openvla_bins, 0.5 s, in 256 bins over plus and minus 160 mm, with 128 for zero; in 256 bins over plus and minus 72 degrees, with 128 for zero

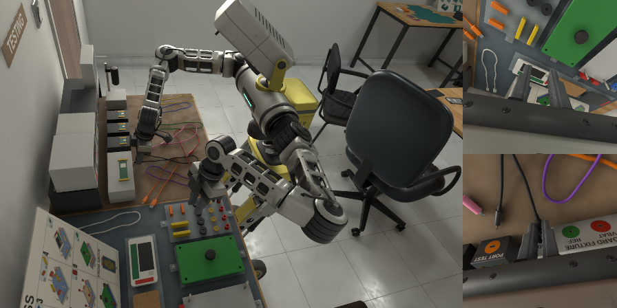R -351 22 1167, -34 72 60, 29 69 -66, 8. L -102 146 871, -37 76 54, 53 65 -55, 26. Base. Camera 902, 15 -71 -69

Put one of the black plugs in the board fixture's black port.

131 128 128 129 129 127 0 128 128 128 128 128 128 61 128 128 128
